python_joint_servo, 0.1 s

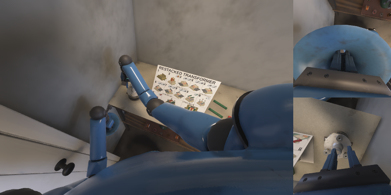R joints -16 40 71 0 -110 33, 630 -58 149, 0 0 -100, 29 96 0, 32. L joints -12 -3 116 0 -113 151, 400 146 53, 0 0 -100, -65 -76 0, 13. Torso joints 706. Base. Head -17 57. Camera 97 -21 798, 52 -16 -84, -30 -96 0
right.servo_j([-0.278, 0.698, 1.232, 0.002, -1.928, 0.569])
right.gripper.move(0.032)
left.servo_j([-0.213, -0.045, 2.019, 0.003, -1.974, 2.644])
left.gripper.move(0.013)
torso.move(0.706)
base.move(0.000, 0.000, 0.000)
head.move(-0.301, 0.999)

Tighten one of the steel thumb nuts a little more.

right.servo_j([-0.285, 0.668, 1.288, 0.003, -1.955, 0.114])
left.servo_j([-0.214, -0.045, 2.020, 0.003, -1.976, 2.644])
left.gripper.move(0.018)
